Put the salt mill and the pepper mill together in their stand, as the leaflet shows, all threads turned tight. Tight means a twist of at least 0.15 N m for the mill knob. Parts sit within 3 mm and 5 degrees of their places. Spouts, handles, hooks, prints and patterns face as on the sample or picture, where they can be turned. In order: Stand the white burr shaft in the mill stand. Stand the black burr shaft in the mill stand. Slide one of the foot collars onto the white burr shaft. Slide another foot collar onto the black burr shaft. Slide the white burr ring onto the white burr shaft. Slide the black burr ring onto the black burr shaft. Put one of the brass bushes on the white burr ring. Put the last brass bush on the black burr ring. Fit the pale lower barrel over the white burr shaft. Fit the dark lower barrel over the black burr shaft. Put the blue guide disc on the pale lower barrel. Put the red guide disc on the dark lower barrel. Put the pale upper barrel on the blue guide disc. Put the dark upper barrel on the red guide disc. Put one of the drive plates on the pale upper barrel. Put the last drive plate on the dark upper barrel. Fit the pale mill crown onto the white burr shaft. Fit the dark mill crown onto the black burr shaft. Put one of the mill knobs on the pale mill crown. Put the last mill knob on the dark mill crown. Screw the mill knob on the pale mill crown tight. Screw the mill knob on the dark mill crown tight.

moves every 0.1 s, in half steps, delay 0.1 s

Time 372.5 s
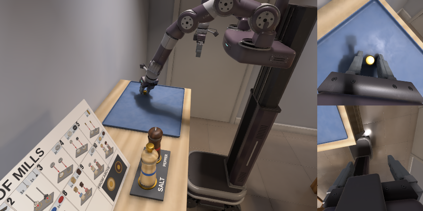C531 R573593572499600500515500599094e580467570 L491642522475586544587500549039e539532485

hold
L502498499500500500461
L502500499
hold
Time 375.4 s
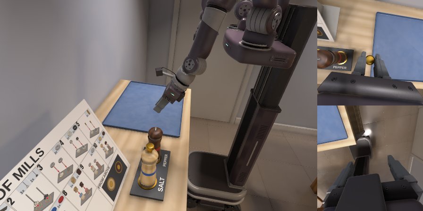C531 R573593571499600500515500599094e580467570 L509605414450586509517499599024e563493426

L522472396497484500500
L518476411
L515480435
L511486460500498500500
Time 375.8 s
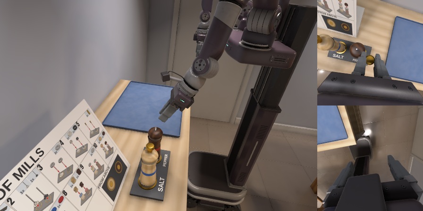C531 R573593571499600500515500599094e580467570 L513600393450586504508500600024e567490416

L506492484
hold
hold
hold
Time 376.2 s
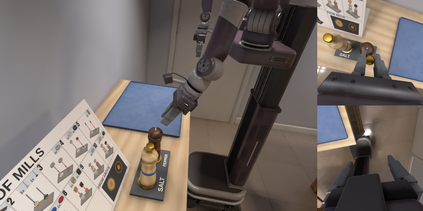C531 R573593571499600500515500599094e580467570 L514599390450586504507500600024e567490415

L485498496
L469498490
L463502490
L470504492
